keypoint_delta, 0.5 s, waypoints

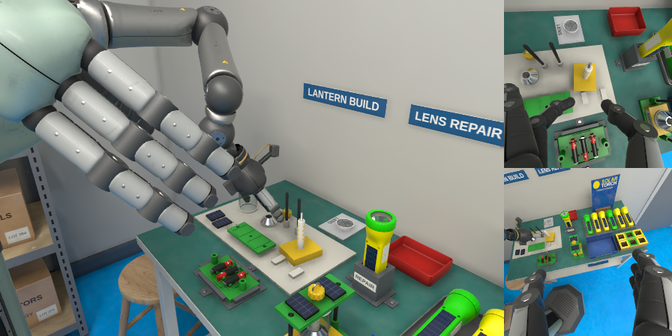R -74 103 272, 58 73 35, 48 3 -88, 126, tips 0 -75 145, 23 74 147, 0 74 147, -23 74 147. L 37 437 738, 50 86 11, 38 -10 -92, 39, tips 0 29 145, 23 -101 131, 0 -28 147, -23 -101 131. Base. Camera 587, -1 41 91, 100 2 0

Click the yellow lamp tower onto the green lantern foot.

R500500499500500500500500500 L596481490463516582411502541t500500500i500497497m500500499r500498498 B500500500
